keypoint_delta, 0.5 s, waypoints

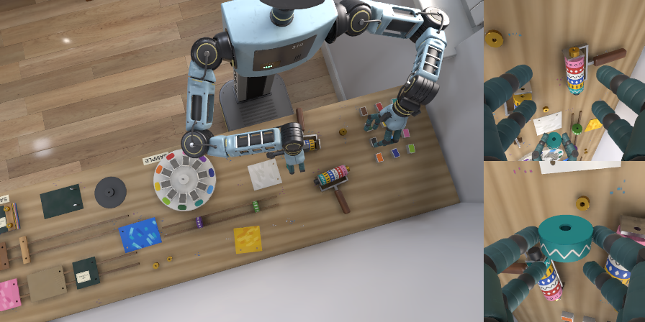R 202 1048 125, 21 95 -24, -14 28 95, 41, tips 19 -27 131, 19 30 132, -19 26 131, -19 -25 131. L 473 963 210, -16 91 -39, 26 -34 -90, 54, tips 19 35 131, 19 -35 131, -19 -35 131, -19 35 131. Base. Camera 1164, 0 99 12, 100 0 0

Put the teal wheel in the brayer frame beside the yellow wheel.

R625525588496506517503496488t500502499i500497500m500500500r500500500 L501500500500499496498502504t500501500i500500500m500500500r500501500 B500500500
